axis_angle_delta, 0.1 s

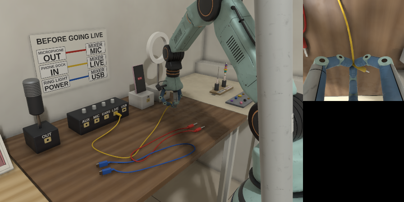R 465 -203 45, -1 0 -100, 83 -56 -1, 8, tips 0 -12 131, 10 6 131, -11 6 131. Base. Camera -166 620 493, 63 -68 -38, -73 -68 0

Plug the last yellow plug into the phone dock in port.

position: 2.2 0.5 -0.2; rotation: 0.02 -0.03 1.00 13.0; gripper: 0.0; thumb: 0.0 0.6 -0.3; index: -1.0 -0.5 -0.7; middle: 0.9 -0.4 -0.6
base: 0.0 0.0 0.0
